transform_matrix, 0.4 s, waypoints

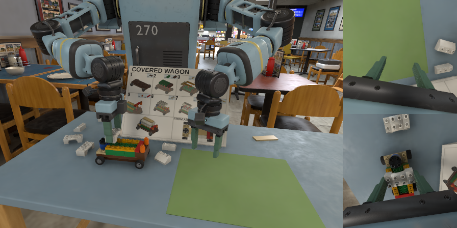R 472 -93 92, 0 0 -100, -100 4 0, 62. L 490 201 67, 1 0 -100, -55 -83 0, 65. Base. Camera 1044 137 401, -92 -7 -37, -9 100 2
right matrix: -0.041 -0.999 0.000 0.472 -0.999 0.041 -0.001 -0.093 0.001 0.000 -1.000 0.092; gripper: 0.062
left matrix: 0.832 -0.554 0.008 0.490 -0.554 -0.832 -0.001 0.201 0.008 -0.003 -1.000 0.067; gripper: 0.065
base: 0.000 0.000 0.000

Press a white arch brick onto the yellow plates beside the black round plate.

right matrix: -0.040 -0.999 0.000 0.475 -0.999 0.040 -0.001 -0.094 0.001 0.000 -1.000 0.079; gripper: 0.052
left matrix: 0.832 -0.554 0.008 0.490 -0.554 -0.832 -0.002 0.201 0.007 -0.003 -1.000 0.067
